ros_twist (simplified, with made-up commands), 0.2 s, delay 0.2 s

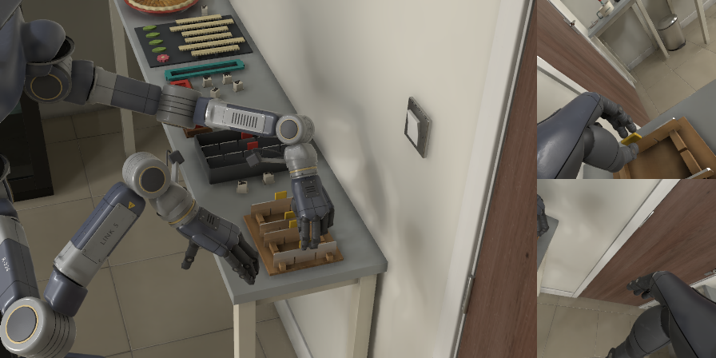R 517 -239 245, 0 0 -100, 100 0 0, 96, tips 15 -12 123, 21 106 124, 4 106 125, -13 107 122, -28 104 102. L 658 44 69, 3 -9 -100, -39 91 -9, 13, tips 15 -33 124, 24 -61 126, 7 -61 125, -10 -40 66, -21 -39 59. Base. Camera 705 -1378 1350, -7 78 -62, 99 10 1

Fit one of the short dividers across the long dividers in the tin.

right_twist: {linear: {x: 0.000, y: 0.000, z: 0.000}, angular: {x: 0.00, y: 0.00, z: 0.00}}
right_gripper: {position: 0.096}
right_thumb: {thumb_x: 0.000, thumb_y: 0.000, thumb_z: 0.000}
right_index: {index_x: 0.000, index_y: 0.000, index_z: 0.000}
right_middle: {middle_x: 0.000, middle_y: 0.000, middle_z: 0.000}
right_ring: {ring_x: 0.000, ring_y: 0.000, ring_z: 0.000}
right_little: {little_x: 0.000, little_y: 0.000, little_z: 0.000}
left_twist: {linear: {x: 0.000, y: 0.000, z: 0.000}, angular: {x: 0.00, y: 0.00, z: 0.00}}
left_gripper: {position: 0.004}
left_thumb: {thumb_x: 0.000, thumb_y: -0.010, thumb_z: 0.000}
left_index: {index_x: 0.000, index_y: 0.015, index_z: -0.003}
left_middle: {middle_x: 0.000, middle_y: 0.010, middle_z: 0.000}
left_ring: {ring_x: 0.000, ring_y: 0.000, ring_z: 0.000}
left_little: {little_x: 0.000, little_y: 0.000, little_z: 0.000}
cmd_vel: {linear: {x: 0.000, y: 0.000}, angular: {z: 0.00}}
